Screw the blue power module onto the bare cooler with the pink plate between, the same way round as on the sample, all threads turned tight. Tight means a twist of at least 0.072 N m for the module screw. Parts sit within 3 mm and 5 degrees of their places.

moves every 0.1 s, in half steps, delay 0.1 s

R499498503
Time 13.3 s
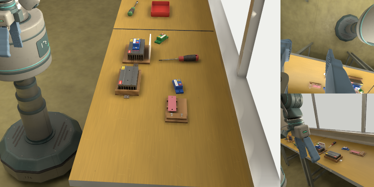C538 R388650515500600500512500599090e360528586

B503502500
B512507500
B524513501
B535519501
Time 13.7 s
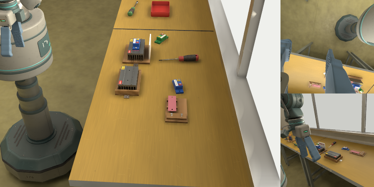C538 R390650516501600500512500599090e362528587

B544524501
R501498502 B550528501
B553530501
B554530501
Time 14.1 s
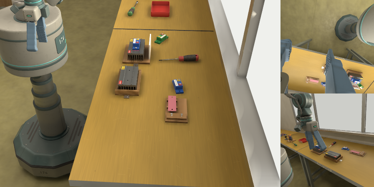C538 R412650525500600500511500599090e381528595

B553529501
B548526501
B541522501
B531517501
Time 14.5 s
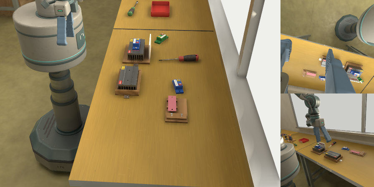C538 R436650535500600500511500599090e405528604

B520511501
hold
hold
hold
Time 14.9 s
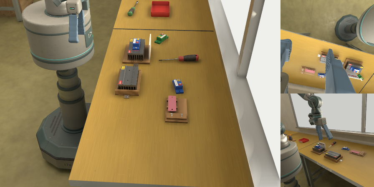C538 R443650538500600500511500599090e415528608

hold
hold
hold
hold
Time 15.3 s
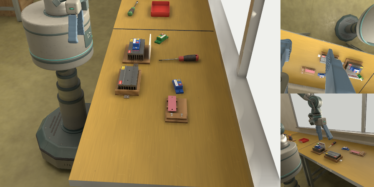C538 R443650538500600500511500599090e415528608

hold
R519510498500490500460
R543524493502478499460
R574542488503464501460
R593554483504454500476
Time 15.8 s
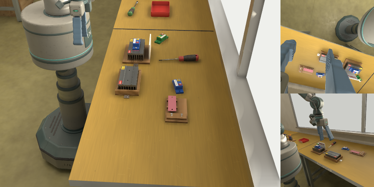C538 R448653537500600500503500600071e417529605

R606562481504448500500
R608564480504444498500
R611564481504444498500
R612564480502444499500
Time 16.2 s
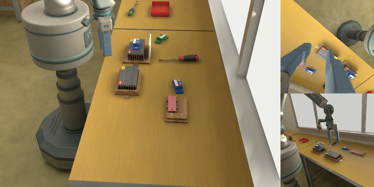C538 R470666532498600504466496594047e432539591

R611564479503444501500
R611564479503444501500
R611564479502444499500
R611564479502444499500
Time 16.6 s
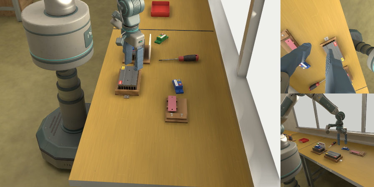C538 R494681528494600506431492572047e450556581

R611564477501444502500
R609566478499444503500
R601562479499448503500
R586556482500456500500
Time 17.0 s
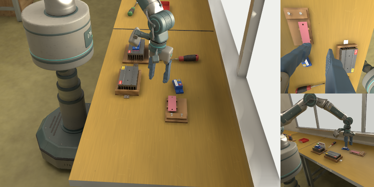C538 R519696523490599504408489537047e467579575

R566550485500466500500
R546542490497476499500
R524534495497488499500
R506524499499496498500
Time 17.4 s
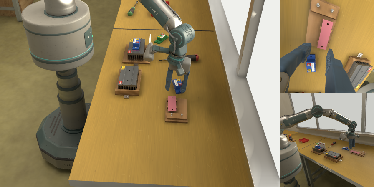C538 R534708520487599502401487511047e477600574

R498512501
hold
hold
hold
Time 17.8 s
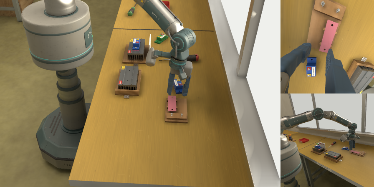C538 R535711519488599502401488509047e478604574

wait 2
R497494504
hold
R497494504
hold
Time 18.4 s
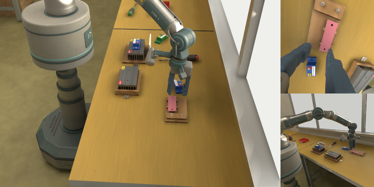C538 R535711519488599501401488509047e478604574

hold
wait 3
R490506507
R485518511
R484524512
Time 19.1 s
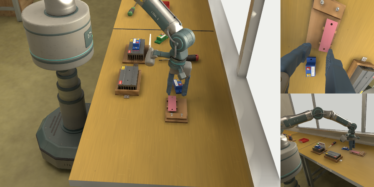C538 R534712520488599501401488509047e477603574

R488522508
R492520506
R495514504
R497506504
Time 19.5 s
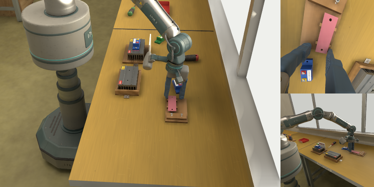C538 R532718521488599501401488509047e477604574

hold
hold
R497496504499502498482
hold
R498496501500500500500
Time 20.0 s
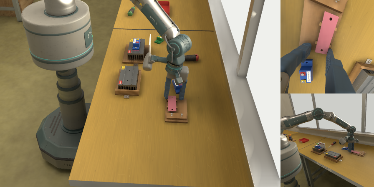C538 R532718521488599501401488510047e478604574

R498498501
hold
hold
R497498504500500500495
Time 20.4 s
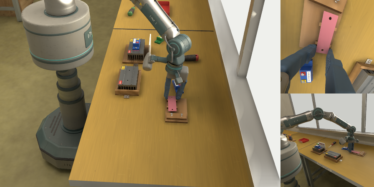C538 R532718521488599501401488510033e477604574

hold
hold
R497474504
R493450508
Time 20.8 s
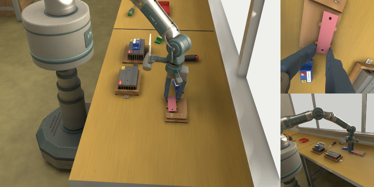C538 R532718521488599502401488510033e477604574

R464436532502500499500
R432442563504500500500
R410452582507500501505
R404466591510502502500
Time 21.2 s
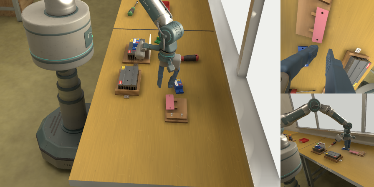C538 R523706530489599503401489509028e473586577

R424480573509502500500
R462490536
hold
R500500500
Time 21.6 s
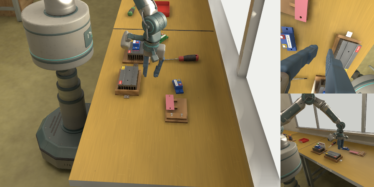C538 R510703542489599507401489510029e467571581

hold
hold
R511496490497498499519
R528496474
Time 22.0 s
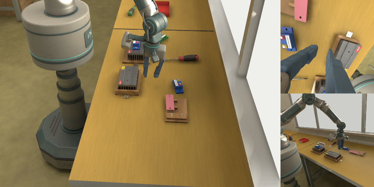C538 R510703541489599507401488510029e467571581

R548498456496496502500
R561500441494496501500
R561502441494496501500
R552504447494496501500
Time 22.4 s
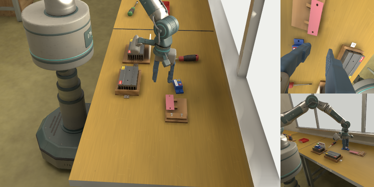C538 R522704531488599504401488507048e471580578

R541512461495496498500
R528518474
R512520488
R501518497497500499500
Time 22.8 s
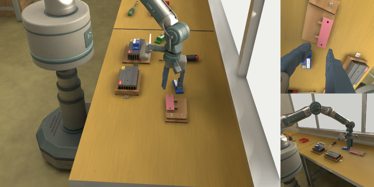C538 R530707523488599502401488505048e475592575

R499510503
hold
hold
hold
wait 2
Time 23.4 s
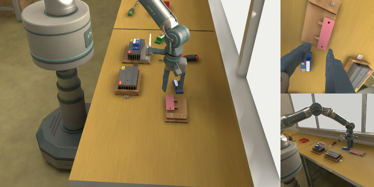C538 R530710523488599501401488506048e476595575

hold
R497510504
R495522504
R495530504
R495528504
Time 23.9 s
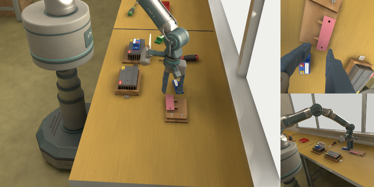C538 R530713523488599501401488506048e476596575

R497524504
R497516504
R499506503
hold
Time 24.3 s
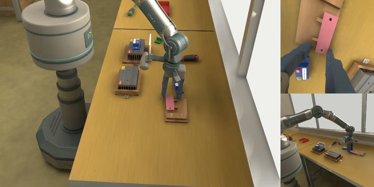C538 R529718523488599501401488506048e477600574

hold
R496496502500500500481
hold
hold
R499498503
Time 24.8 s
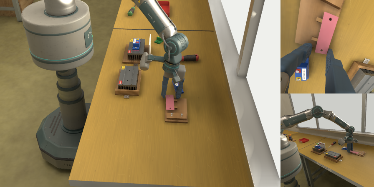C538 R529718523488599501401488506036e477600574

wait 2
R499498503500500500495
hold
R497484504
R497462504
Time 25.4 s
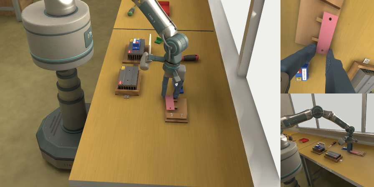C538 R529718523488599501401488506033e477600574

R480442518502500499500
R449438546504502500500
R421444572507504501500
R407456585508504503500
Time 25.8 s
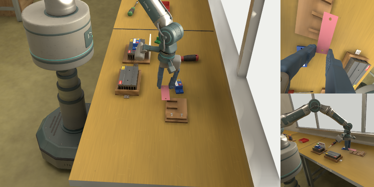C538 R522708530489599503401488506033e474587577

R401468591510504502500
R400474593510504502500
R405478589510504502500
R412482581510502502500
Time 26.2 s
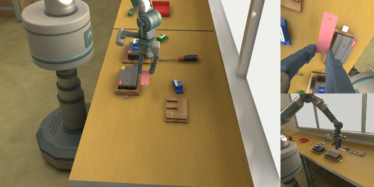C538 R502701549488599508401488509033e464566583

R426490568508502503500
R441500554507502501500
R462512538
R482520517
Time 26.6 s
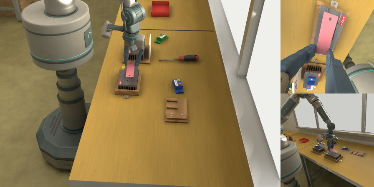C538 R487700562488598514401487509033e458556587

R495518504
R500508500
hold
hold
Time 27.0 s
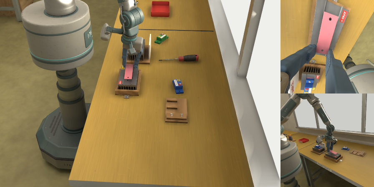C538 R487704563488598514401486509033e459558586

hold
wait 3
R497504504500502500500
R497512504501504502500
R497516504
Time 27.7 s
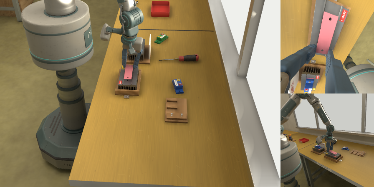C538 R486705563488598514401486510033e459558586

R499512503
R499504503
hold
hold
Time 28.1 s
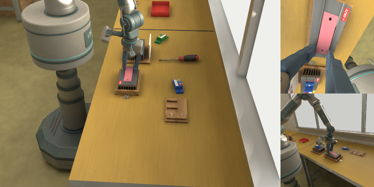C538 R486707563487598515402486511033e460560585

R498498501500500500510
R498498501500500500507
hold
hold
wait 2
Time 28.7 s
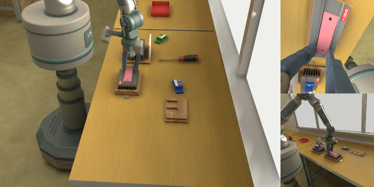C538 R486707563487598515402486511033e460560585

hold
hold
R497490504
R495480503
R495468503
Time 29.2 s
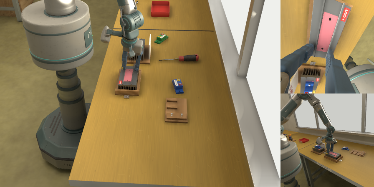C538 R486707563487598515402486511040e460560585

R496458502
R499460503
R499468503
R498480501
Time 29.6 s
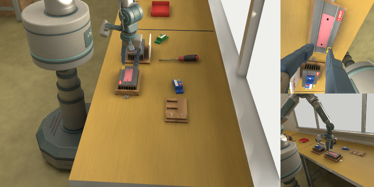C538 R486699563487598515402486511040e457555588

hold
hold
R499498503
hold
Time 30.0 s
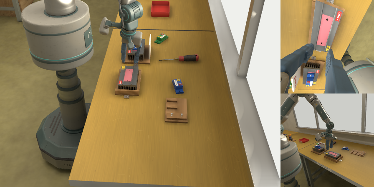C538 R486697563487598515402486511040e456554589

R510498498499498498512
R529500491498496496500
R555504481496494495500
R582506468493492494500
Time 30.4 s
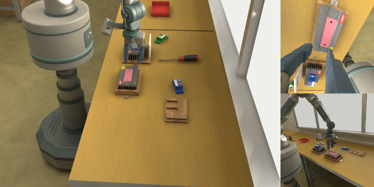C538 R490698561488598514401487509052e457555589

R601508461492488493500
R610508457491486491500
R615508457490486489500
R615510457490486489500
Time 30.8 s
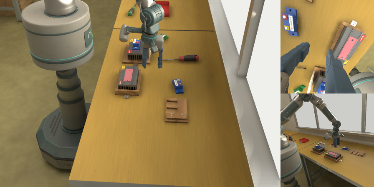C538 R513700553492599508400492501052e466563588

R607510459491488491500
R595512462493490490500
R577514471494490492500
R555518481495492494500
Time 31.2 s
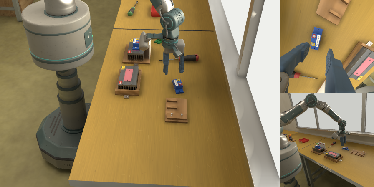C538 R535703544498600502400498492052e475576586

R534522488
R514522496
R500516500
hold
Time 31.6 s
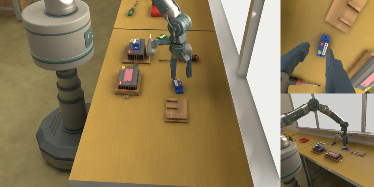C538 R541708542499600501401499490052e479585585

R497500504499500498500
R499498503
hold
hold
hold
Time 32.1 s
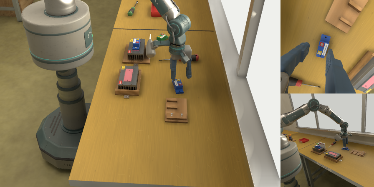C538 R541709542500600500401500490052e479585585

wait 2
R497512504
R495528504
R495538504
R498534501497500499500
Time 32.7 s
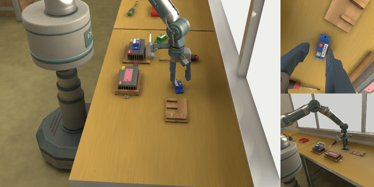C538 R541713542500600501401500490052e480587584

R497528504
R499520503
R498510501
hold
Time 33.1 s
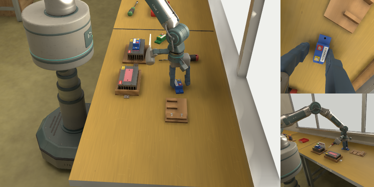C538 R541719542500600500401500490052e481592584

hold
R497498504500500500470
R499498503
hold
hold
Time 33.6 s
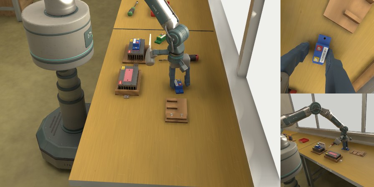C538 R541720542500600500401500490052e481592583

hold
hold
hold
hold
R496474502
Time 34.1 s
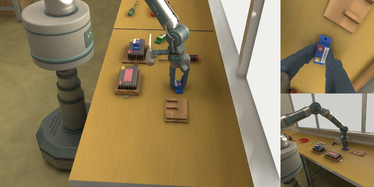C538 R541720542500600500401500490032e481592583

R490450502
R456434510500504500500
R417436517500510500500
R388446520500512500500
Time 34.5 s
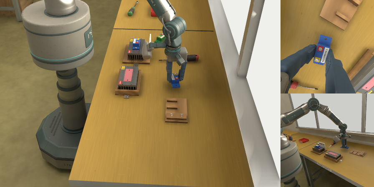C538 R535710543500600499400500492032e478584584

R375458521503512501500
R371468523503512501500
R372472524501512502500
R380478523501512502500
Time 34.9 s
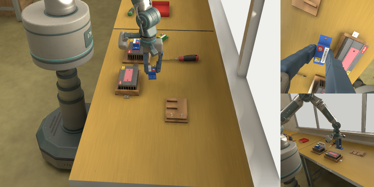C538 R508702547501600500400501501032e465564586

R394482519501510502500
R416494515501508502500
R437504512501506502500
R466514507
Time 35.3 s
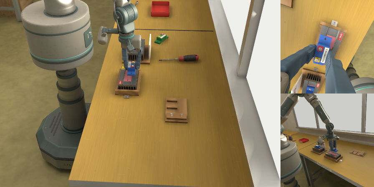C538 R488700551501600500400501508032e453554586

R488518503
R498514501
hold
hold
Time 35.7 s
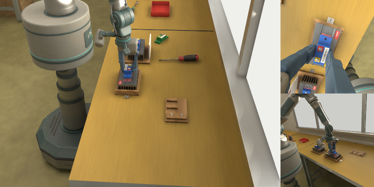C538 R485704551500600500400500509032e453555584

hold
hold
R499496503
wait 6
R498504501499502503500
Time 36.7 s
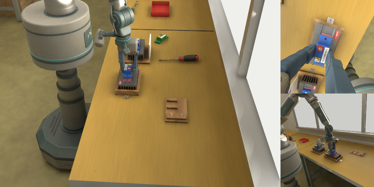C538 R485703551500600500400500509032e453555584

R500514500497502504500
R500516500497500504500
R499512503
hold
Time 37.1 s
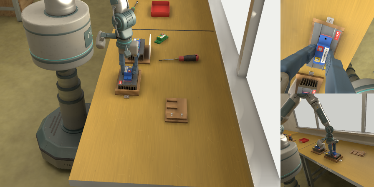C538 R485707551498600499400498509032e455557583

hold
hold
R498500501500500500513
hold
hold
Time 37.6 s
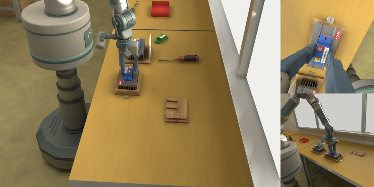C538 R485707551498600500400498509033e455558583

hold
R497490504
R495480503
R495468503
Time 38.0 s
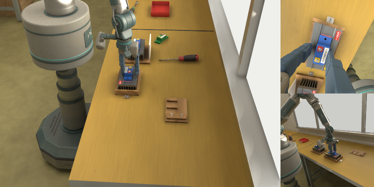C538 R485707551498600499400498509045e455558583

R496458502
R498458501
R498466501
R499480503
